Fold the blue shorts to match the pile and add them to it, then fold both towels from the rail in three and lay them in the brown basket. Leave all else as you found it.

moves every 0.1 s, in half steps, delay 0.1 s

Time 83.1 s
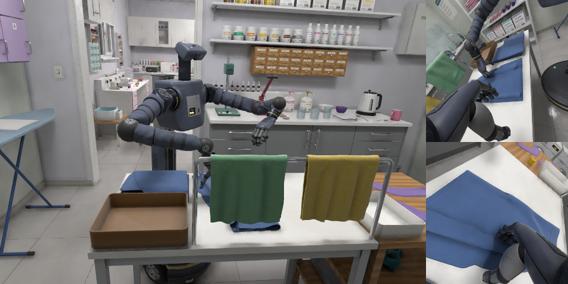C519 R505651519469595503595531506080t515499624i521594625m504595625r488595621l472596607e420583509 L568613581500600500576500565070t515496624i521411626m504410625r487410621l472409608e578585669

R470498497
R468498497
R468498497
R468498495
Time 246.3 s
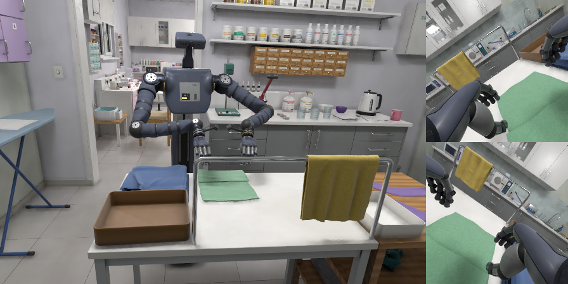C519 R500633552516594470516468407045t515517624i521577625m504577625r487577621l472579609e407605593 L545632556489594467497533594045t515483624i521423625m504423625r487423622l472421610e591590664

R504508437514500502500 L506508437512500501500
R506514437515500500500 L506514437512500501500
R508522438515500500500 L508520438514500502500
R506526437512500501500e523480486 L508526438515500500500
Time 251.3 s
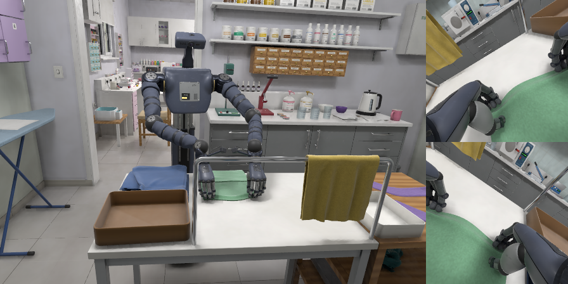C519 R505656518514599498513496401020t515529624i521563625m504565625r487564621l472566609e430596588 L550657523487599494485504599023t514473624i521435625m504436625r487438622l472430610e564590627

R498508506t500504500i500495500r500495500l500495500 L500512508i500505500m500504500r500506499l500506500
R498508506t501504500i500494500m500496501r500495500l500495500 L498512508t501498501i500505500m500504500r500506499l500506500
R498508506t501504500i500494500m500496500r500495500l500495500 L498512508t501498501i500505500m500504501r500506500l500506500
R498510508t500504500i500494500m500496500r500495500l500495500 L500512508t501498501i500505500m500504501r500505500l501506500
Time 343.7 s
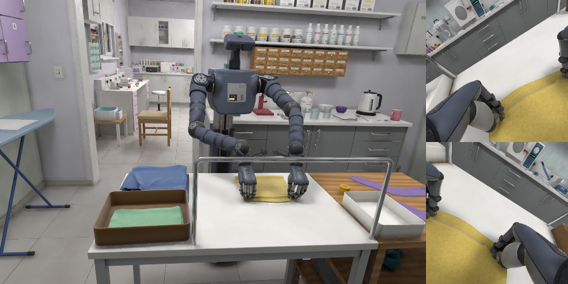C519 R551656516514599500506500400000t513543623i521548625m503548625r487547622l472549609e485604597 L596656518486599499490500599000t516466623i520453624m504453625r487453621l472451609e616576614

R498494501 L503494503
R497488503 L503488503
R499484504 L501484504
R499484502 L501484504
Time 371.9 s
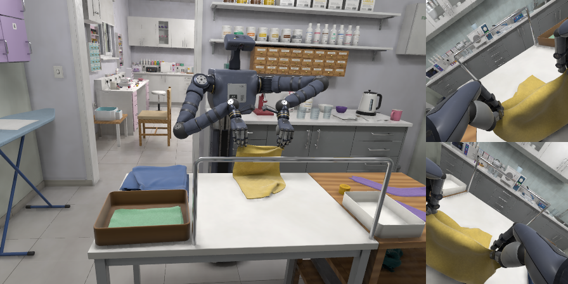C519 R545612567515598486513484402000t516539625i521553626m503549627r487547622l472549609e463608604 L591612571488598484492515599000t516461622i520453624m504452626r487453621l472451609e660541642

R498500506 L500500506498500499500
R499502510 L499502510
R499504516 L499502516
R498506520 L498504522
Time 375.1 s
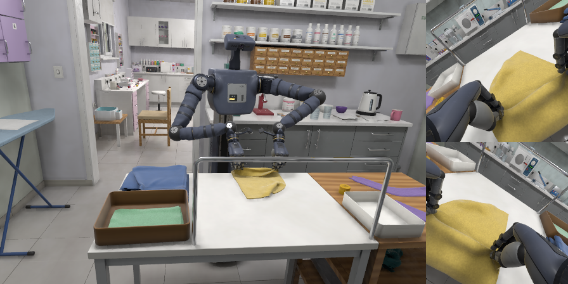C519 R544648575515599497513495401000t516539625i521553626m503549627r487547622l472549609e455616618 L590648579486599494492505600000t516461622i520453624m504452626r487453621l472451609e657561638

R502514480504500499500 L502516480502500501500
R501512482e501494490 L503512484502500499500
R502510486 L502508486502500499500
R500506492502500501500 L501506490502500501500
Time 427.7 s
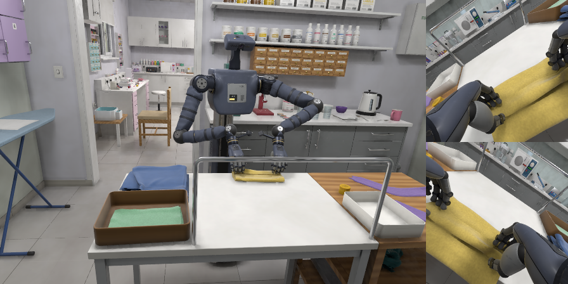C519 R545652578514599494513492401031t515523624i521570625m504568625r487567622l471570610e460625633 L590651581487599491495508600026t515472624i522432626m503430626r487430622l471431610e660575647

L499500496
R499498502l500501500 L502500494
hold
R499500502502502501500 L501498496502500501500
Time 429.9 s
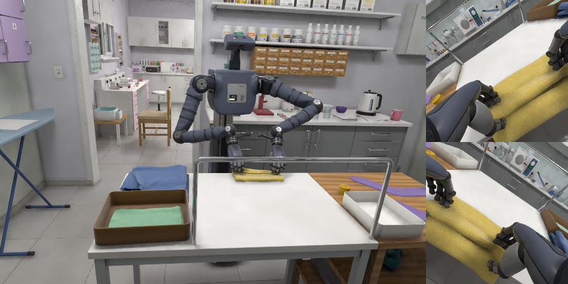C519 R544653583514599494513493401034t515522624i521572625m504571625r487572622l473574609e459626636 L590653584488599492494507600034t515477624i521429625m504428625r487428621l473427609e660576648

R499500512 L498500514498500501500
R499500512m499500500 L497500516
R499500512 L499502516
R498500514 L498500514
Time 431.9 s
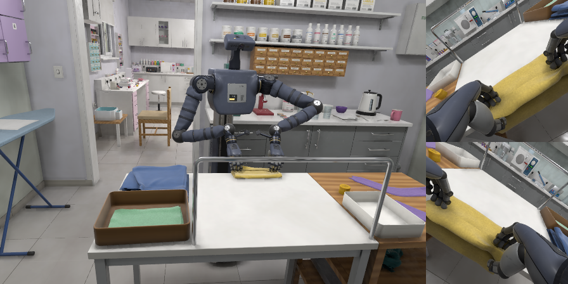C519 R543654590514599495513493401034t515522624i521572625m505571625r487572622l473574609e457626640 L589654593487599492494508600033t515478624i521429625m503430625r487428621l473427609e662577653

R501500488m499501501 L501502488
R502500486 L501502488i499499500m500497501
R503500484 L502502486
R503500484502500501500m500502500 L503502484
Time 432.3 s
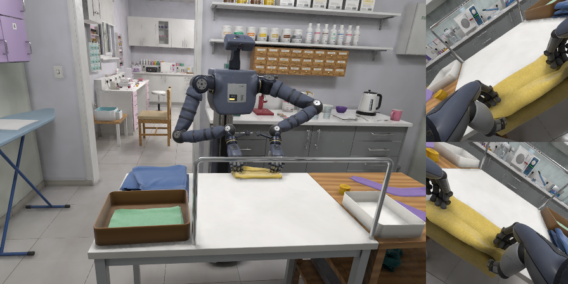C519 R544654587514599495513493401034t515522624i521572625m504571625r487572622l473574609e458626638 L589654590488599492493507600033t515478624i521429625m504430625r487429622l473427609e661577651

R502500486 L501500484m500496501
R500500485 L500500485
R500500485 L502502486502500501500
R503500484 L503502484e497490489
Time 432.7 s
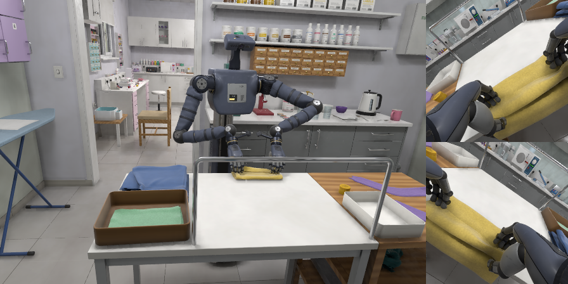C519 R544654584514599496513494401035t515522624i521572625m504572625r487572622l473574609e459625636 L589654587488599492494507600034t515478624i520429625m504429625r487428622l473427609e661577650

R503500484 L501500482i501500500m500497501
R501502484 L501502482r500499500
R501502484m501500501 L503502482
R503500484 L503500482
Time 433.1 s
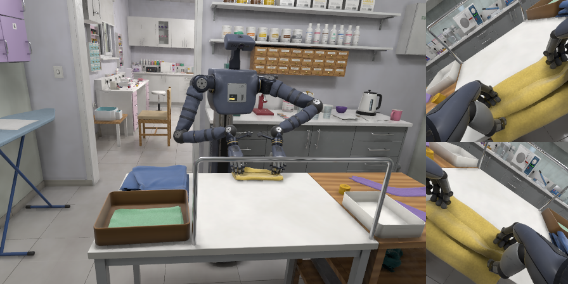C519 R545654580514599496513494401035t515522624i521572625m504572625r487572622l473574609e460625635 L590654584487599493493506600034t515478624i521429625m504429625r487428622l473427609e660575647

R503500484 L501500482
R501500482502500499500 L502502480
R501500482 L502502480
R501500482 L502502480502500501500
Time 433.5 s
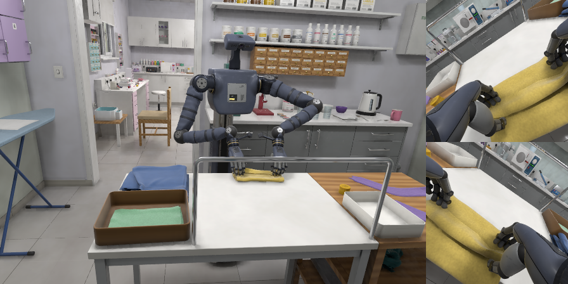C519 R545654577514599497513495401034t515522624i521572625m505571626r487572622l473574609e461625633 L590654580487599493494506600034t515478624i521429625m504429625r488428622l473427609e659575645

R503500482 L502500480m499497500
R501500488m499501500 L502500486r500500499
hold
hold
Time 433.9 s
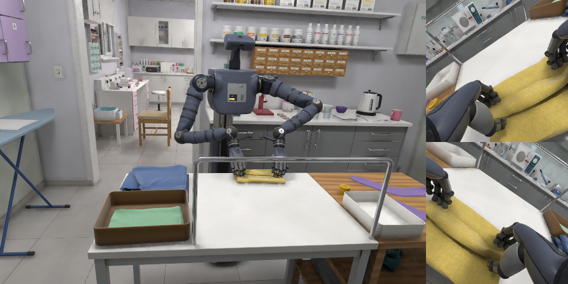C519 R545654573514599497513495401034t515522624i521572625m504571626r487572622l473574609e462624631 L591654576487599494494505600034t515478624i521429625m504428625r488428622l473427609e658574644

hold
Lm500499501
R500500500m500501499 Lr500500501
R501494502498500501500
R500490506496500501500e497500497
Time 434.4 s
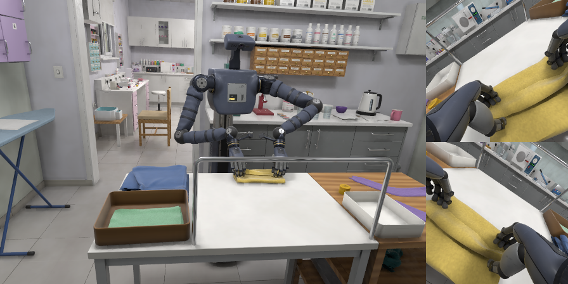C519 R545654573514599497513495401035t515522624i521572625m504572625r487572622l473574609e462624631 L591654576487599494494506600034t515478624i521429625m504428625r488428621l473427609e658575644

R500494508
R498498508498500499500t500504499i500499500r500496500l500495500 Lm501499501
R499500512t501508499i500497500m500498500
R499500516t500499500i500501500m500501500r500500499l500499500
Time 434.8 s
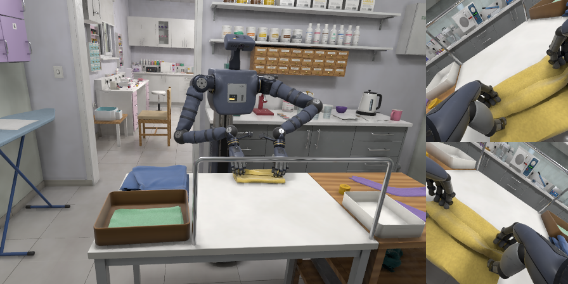C519 R545653575514599495513493401034t515523624i521571625m504572625r487571622l472573609e461624631 L591654576487599494493506600034t515478624i521429625m504428626r488428622l473427609e658575644

R499500516498500499500t500502500i500499500m500499500r500498500l500499500
R497500516t499495501i500501501m500500501r500503500l500504500 Lm500499500
R497500518
R497500518i500501500r500503500 Lm499500500
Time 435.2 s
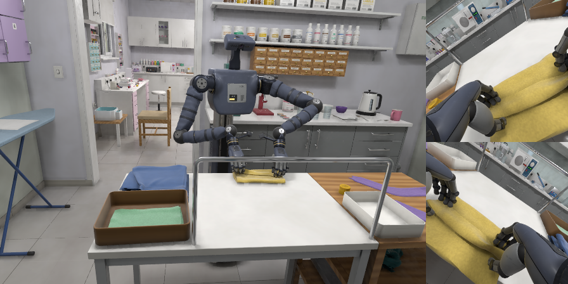C519 R545653578514599494513492401031t515525624i521571625m504572625r487569622l472571609e460625633 L591654576487599494493506600034t515478624i521429625m504428626r488428622l473427609e658575644

R499500516t500499500
R500500515
R500500515498500499500
R497500516
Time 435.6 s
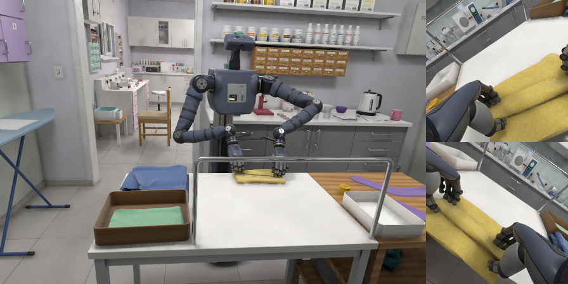C519 R544653582514599494513492401034t515522624i521571625m504572626r487572622l472574609e459625636 L591654576487599494493506600034t515478624i521429625m504428626r488428622l473427609e658575644

R497500516
R500500515 Lm501500500
R500500515498500499500
R499502516
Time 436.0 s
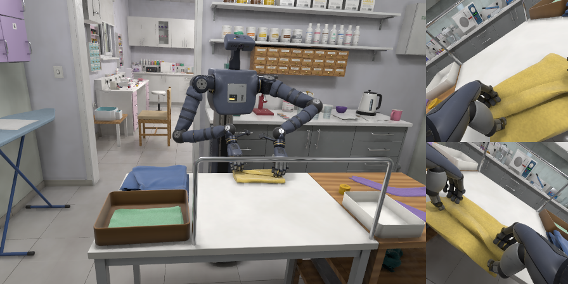C519 R544653585515599493513491401034t515522624i521572625m504572626r487572622l472574609e458626638 L591654576487599494494506600034t515478624i521429625m504428626r488428622l473427609e658575644

R497502516
R498500514498500501500e495498503
R498500514
R498500514
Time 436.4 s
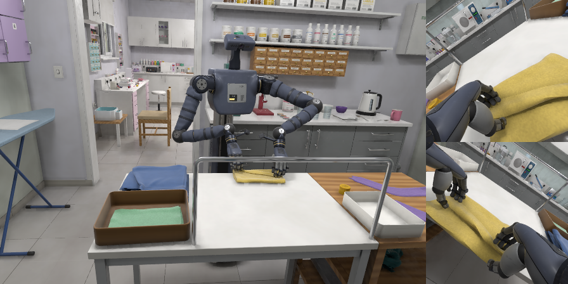C519 R544653589515599491513489401034t515522624i521572625m504572626r487572622l472574609e457626640 L591654576487599494493506600034t515478624i521429625m504428625r488428622l473427609e658575644

R497502516 Lm499500500
R497502516498500499500
R498502514
R500502515
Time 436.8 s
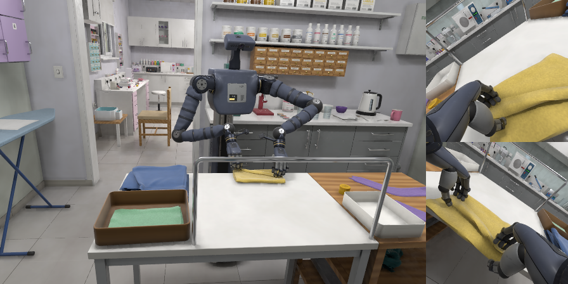C519 R543653592515598490513488402034t515522624i521572625m504572626r487572622l472574609e456626642 L591654576487599494493506600034t515478624i521429625m504428625r488428622l473427609e658575644

Lr500500499
hold
Rm500499499 Lm500501500
hold
R500498500 Lr500500501
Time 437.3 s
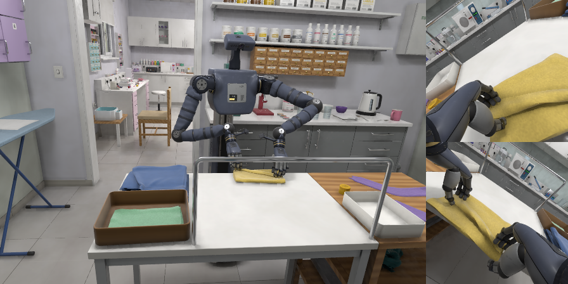C519 R543653594515598490513488402034t515522624i521572625m504572625r487572622l472574609e456626643 L591654576487599494494506600034t515478624i521429625m504429625r488428621l473427609e658575644

R499492496
R500488492 Li499500500m501500500
R499492487
R500498485502500499500
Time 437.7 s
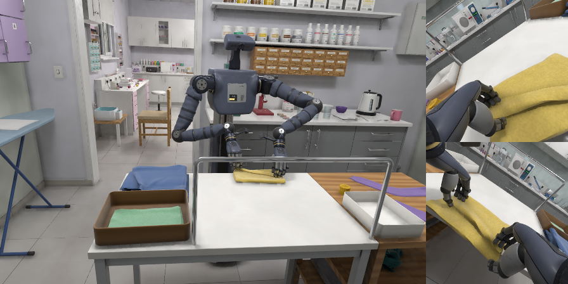C519 R543651593515598490513488402034t515522624i521572625m504571625r487572622l472574609e456626643 L591654576487599494494506600034t515478624i521429625m504429625r488428622l473427609e658575644

R503502484
R503502482 Li501500500
R501504488502500501500
R500508494
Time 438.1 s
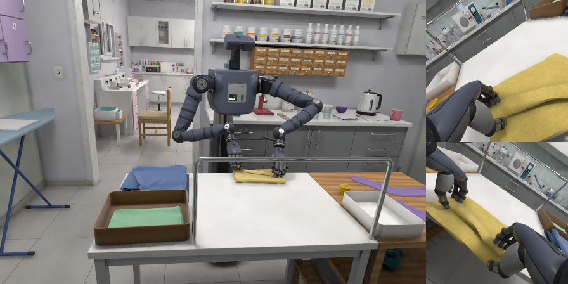C519 R544652589515598491513489401034t515522624i521572625m504571625r487572622l472574609e457626641 L591654576487599494493506600034t515478624i521429625m505429625r488428622l473427609e658575644

R499514498502500501500 Lm499500500
R500516500504500501500
R500510500
Rm500500501 Lr500499500
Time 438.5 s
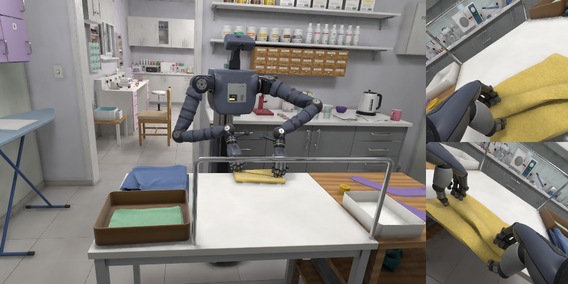C519 R544654589514599493513491401034t515522624i521572625m504571625r487572622l472574609e457626640 L591654576487599494493506600034t515478624i521429625m504429625r488428622l473427609e658575644

Ri500499500
Rm500501501
hold
L496496499501502502500
L494494498
L496496499
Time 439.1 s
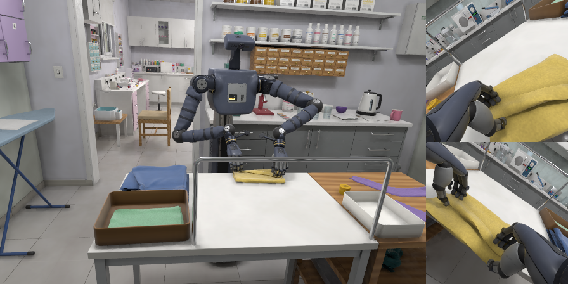C519 R544654589514599493513491401034t515522624i521572625m504571625r487572622l472574609e457626640 L590653576486599494494505600034t515478624i521429625m504429625r488428622l473427609e658574644

Ri499499500 L496498501m501501500
R500502500m501501500 Lr500501500
L497500503
Ri500499500 L498500506
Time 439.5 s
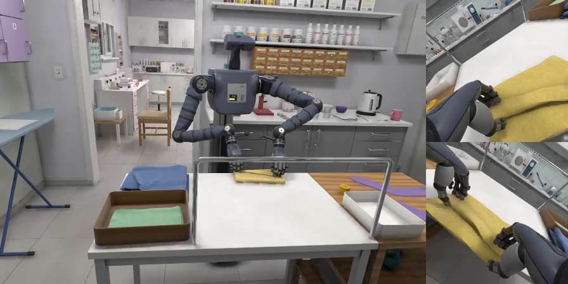C519 R544654589514599493513491401034t515522624i520571625m504571625r487572622l472574609e457626640 L589653576486599494494505600034t515478624i522429625m504429625r488428622l473427609e658574643

L498500508e501496498
Rm500501501 L497500510
L497500510m500499500
Rm499501501 L499500512
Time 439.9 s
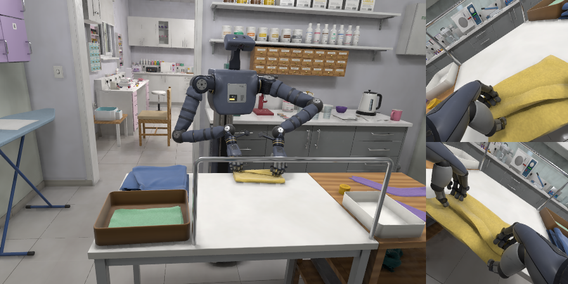C519 R544655589514599493513491401034t515522624i521571625m505572625r487572622l472574609e457626640 L589653578486599494494505600034t515478624i522429625m504429625r488428622l473427609e658574643

L499500512
L498500514
L498500514
Ri501499500 L497500516
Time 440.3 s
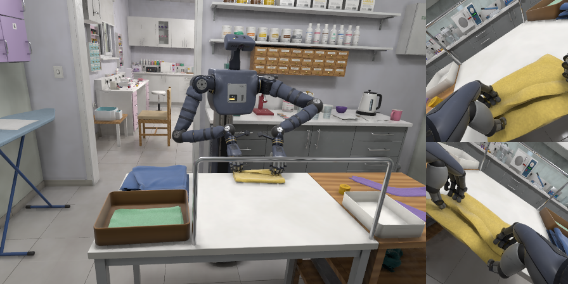C519 R544654589514599493513491401034t515522624i521571625m504572626r487572622l472574609e457626640 L589653581486599494494505600034t515478624i522429625m504428625r488428622l473427609e659574645

L497500518
L496500520
L498502520
L498502520
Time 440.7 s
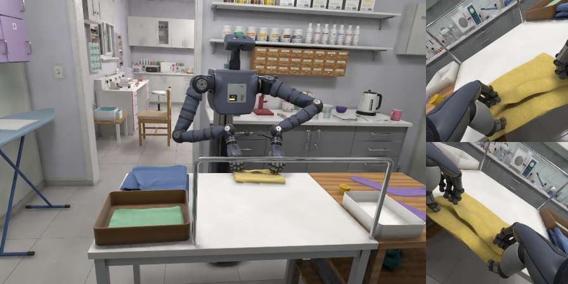C519 R544654589514599493513491401034t515522624i522571626m504572626r487572622l472574609e457626640 L588653585486599494494505600034t515478624i522429625m504428625r488428622l473427609e660575647

L498500520
Ri499499500m500501500 L499500512
L499500504m499501500
hold
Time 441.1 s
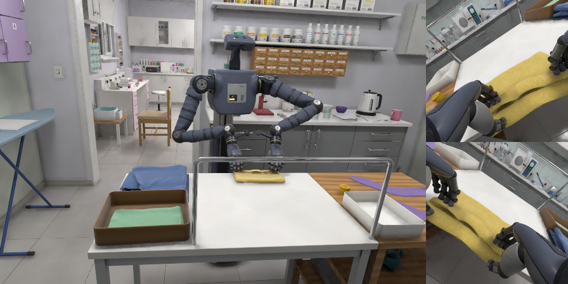C519 R544654589514599493513491401034t515522624i521571626m504572625r487572622l472574609e457626640 L588653588486599494494505600034t515478624i522429625m504428625r488428622l473427609e661576649

hold
Lm500501500
Ri500499499m500501500 L500500506
Rm499500500 L499500512498500499500e501498502
Rm500500501 L498502514
L499502512
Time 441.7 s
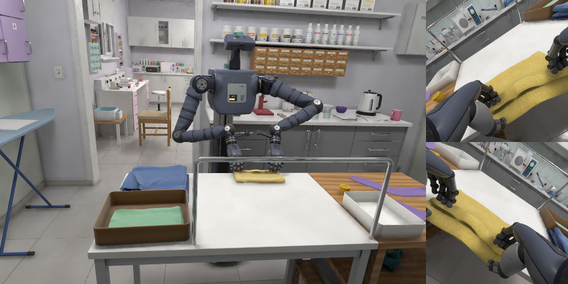C519 R544654589514599493513491401034t515522624i521571625m504571625r487572622l472574609e457626640 L588653590486599493494506600034t515478624i522429625m504429625r488429622l473427609e661576649

L498502514
Rm500501500 L498500514
L498500514498500499500
Ri500500501 L500500515
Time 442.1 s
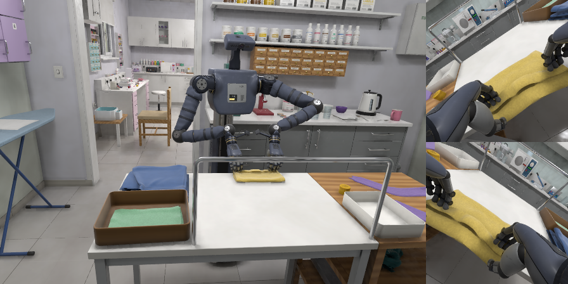C519 R544654589514599493513491401034t515522624i521571625m504571625r487572622l472574609e457626640 L587653593486599493494506600034t515478624i522429625m504429625r488429622l473427609e661576651

R500502500 L498500514
L498502514498498499500m501500500
L499502512
L499502512498500499500
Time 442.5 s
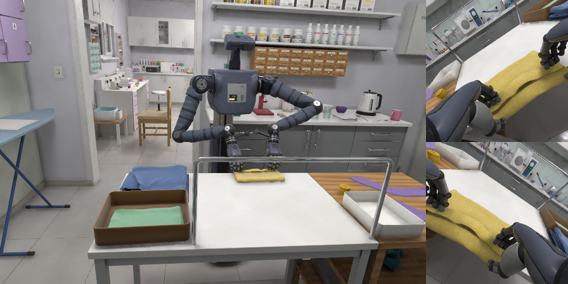C519 R544655589514599493513491401034t515522624i521571626m504571625r487572622l472574609e457626640 L587653596487599491494508599034t515478624i522429625m504429625r488429622l473427609e662578652

Ri501500500 L498500514496502499500
L500500515
L498502514498500501500
L498502514498500501500m499500500
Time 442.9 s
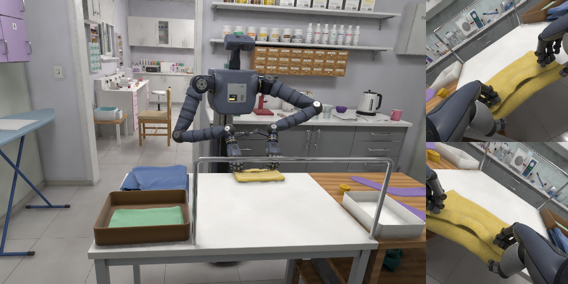C519 R544655589514599493513491401034t515522624i522571626m504571625r487572622l472574609e457626640 L587653598487599490494510599034t515478624i522429625m505428625r488429622l473427609e663579655

Ri500501499 L499500512496500499500
L499500512
L500502508
Ri499500500
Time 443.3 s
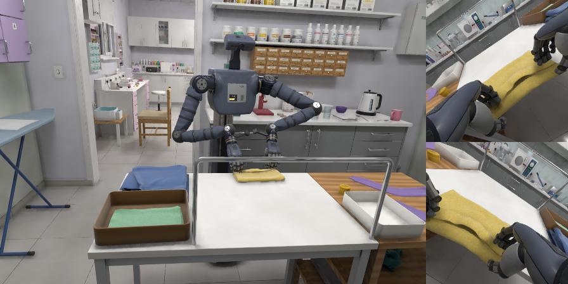C519 R544655589514599493513491401034t515522624i522572625m504571625r487572622l472574609e457626640 L586653601488598488494512599034t515478624i522429625m504428625r488429622l473427609e663580657

hold
hold
L499496498498498501500t500498500m500501500r500505500l500505500
Ri500500501 L498492493t501493499i499503500m500502500e498496493
L498490491498496501500t500498500i499501500m500501500e496496491
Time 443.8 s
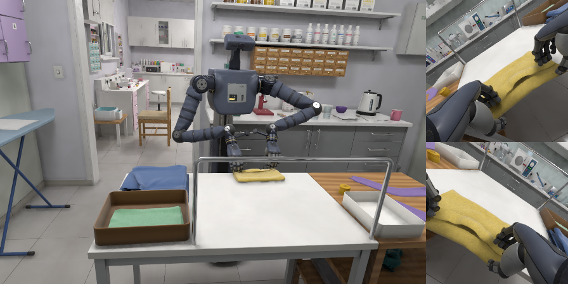C519 R544655589514599493513491401034t515522624i521571625m504571625r487572622l472574609e457626640 L586653601487598486493513599033t515477624i522429625m504429625r488431622l473429609e663581657

Rm500500501 L498486487496496501500t500493499i499504500m500502500r500503500l500503500
L496488486494496500500t500503501i500499500m500501500r500496500l500496500
L494490484i500499500r500496500
L495492482496498499500l500496500
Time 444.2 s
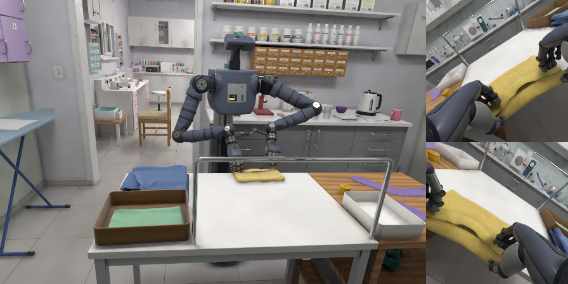C519 R544655589514599493513491401034t515522624i521571626m504571626r487572622l472574609e457626640 L586651598487598483491516598027t515473624i521431625m504431625r488432622l473430609e662580656

L496492478496500499500t500502500m500499500
L496496478496500499500
L496496478496500499500
Ri500500499 L495498480496500501500
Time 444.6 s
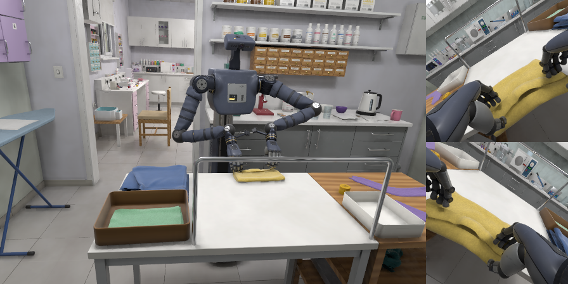C519 R544655589514599493513491401034t515522624i521571626m504571626r487572622l472574609e457626640 L585649593488597480490519598031t515476625i521430625m504430625r488430622l473428609e661581653

Rm500501500 L493498479496500501500
L493504479
L493510479e489502482
L495514488
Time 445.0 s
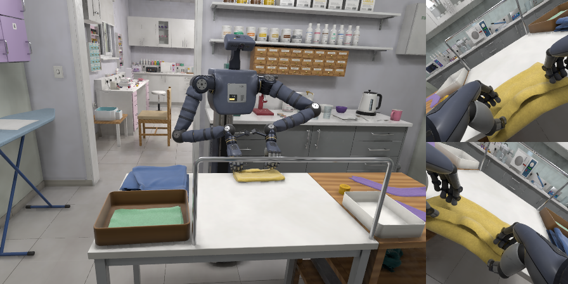C519 R544655589514599493513491401034t515522624i521571625m504571625r487572622l472574609e457626640 L583649589488597478490521597031t515476624i521430625m504430625r488430622l473428609e659582651

Ri501500500 L499516498
L500520506
L500520508
Ri500500501 L498514506498500499500
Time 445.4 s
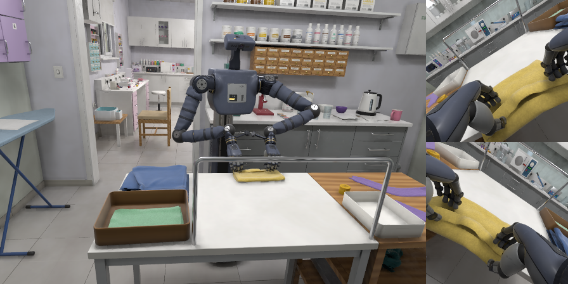C519 R544655589514599493513491401034t515522624i522571625m504571625r487572622l472574609e457626640 L583653589488597478490521597031t515476624i521430625m504430625r488430622l473428609e658583650

L499508504
L499506504
hold
L500500500
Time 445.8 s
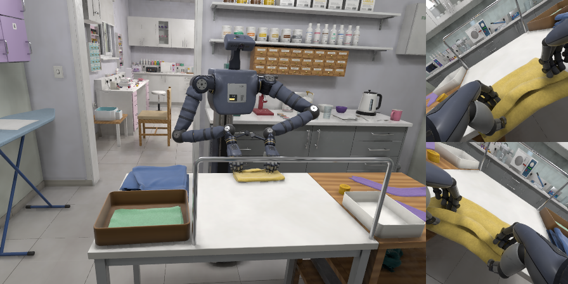C519 R544655589514599493513491401034t515522624i521571626m504571625r487572622l472574609e457626640 L583655589488597477490522597032t515476624i521430625m504430625r488430622l473428609e658585651

Ri499500500 Lm500501500
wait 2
Rm499500500
Lm501501500
L499500502498500499500t500495500i500504500m500506500r500505500l500505500
Ri500500499 L502498507490500499500
L503498511484500497500t500495500i500504500m500506500r500505500l500505500
Rm500501500 L502500513486500498500t500495500i500504500m500506499r500505500l500505500
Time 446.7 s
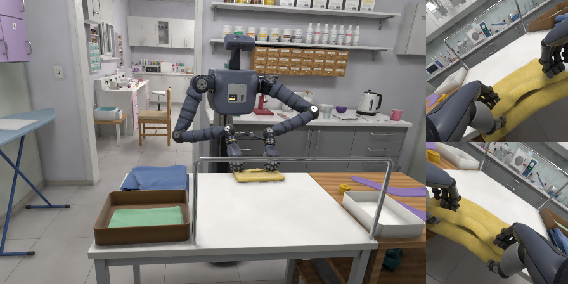C519 R544655589514599493513491401034t515522624i521571626m503571625r487572622l472574609e457626640 L583655590488596474490525596025t515473624i521433625m504434626r488433622l473431609e658586652

L499500510490500499500i500504500m500506500r500505500l500505500
Ri501500500 L498500508492500500500t499496500i500504500m500506500r500505500l500505500
Rm501500501 L498500506t499496500i500505500m500505500r500505500l500505500e500500500
L500500508498500499500t500495500i500505500m500506500r500505500l500505500
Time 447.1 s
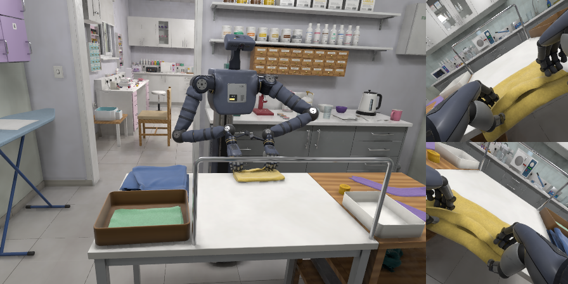C519 R544655589514599493513491401034t515522624i521571625m504572625r487572622l472574609e457626640 L583654592489593466491534594015t515468625i521437625m504440626r488439622l472437609e658589655

Ri500500501 L500498508t500495500i500505500m500506500r500505500l500505500
L500498508t500495500i500505500m500506500r500506500l500505500
L498498506t500495500i500505500m500506499r500506500l500505500
L499498504t500495500i500505500m500506499r500506500l500506500
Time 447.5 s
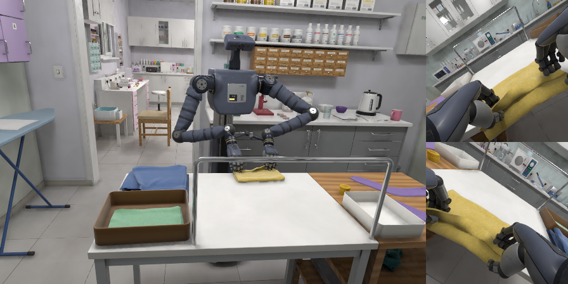C519 R544655589514599493513491401034t515522624i521571626m504571625r487572622l472574609e457626640 L583654593489593465491534593003t515463625i521443625m504447626r487445622l472443609e658588655

Lt500494500i500506500m500506499r500506500l500506500
Rm499501500 Lt500492499i500506499
Lt500496498i500508498
Lt501486495m501506497
